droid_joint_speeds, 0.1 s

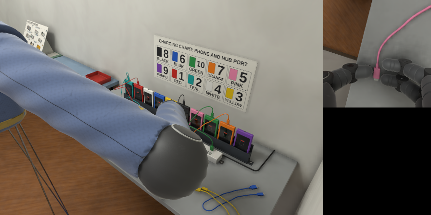R joints 50 71 -83 116 -73 -29 112, 482 -489 858, -3 -12 -99, 94 35 -7, 15, tips 0 -20 158, 15 18 160, -15 18 160. Torso joints 913. Base. Camera 39 -950 1661, 58 61 -54, 73 -69 1

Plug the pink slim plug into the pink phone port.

[-0.03, -0.01, -0.01, -0.04, 0.05, -0.01, -0.04, 0.90, 0.000, 0.000, 0.000, 0.000, 0.000, 0.000, 0.000, 0.000, 0.000, 0.000, 0.000, 0.000, 0.00]
